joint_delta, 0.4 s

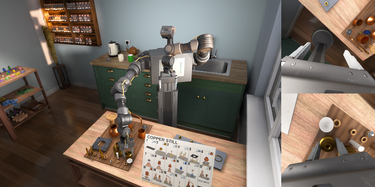R joints 84 31 -125 53 -47 15 -77, 650 -405 39, 13 4 -99, 33 -95 0, 47. L joints 127 -8 -88 115 -69 31 -140, 311 -62 386, 0 0 -100, 0 -100 0, 110. Torso joints 788. Base. Camera 1572 -279 1079, -86 0 -51, 4 100 -7

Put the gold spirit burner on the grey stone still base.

R563552534689445411578490 L500500500501500500500500 B500500500
